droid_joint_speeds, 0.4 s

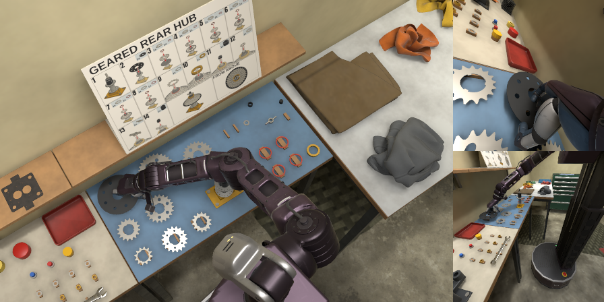R joints 56 13 -93 56 54 -26 19, 568 22 823, 2 1 -100, 77 64 2, 26, tips 13 13 91, 14 66 91, 5 37 58, -8 35 51, -18 34 46. Torso joints 785. Base. Camera 14 114 2256, 30 -26 -92, -67 -74 -1

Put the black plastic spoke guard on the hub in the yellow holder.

[-0.01, 0.60, 0.26, 1.15, -0.62, -0.36, 0.58, 0.72, 0.000, 0.000, 0.000, 0.000, 0.000, 0.000, 0.000, 0.000, 0.000, 0.000, 0.000, 0.000, 0.000, 0.000, 0.000, -0.001, 0.000, 0.000, 0.000]
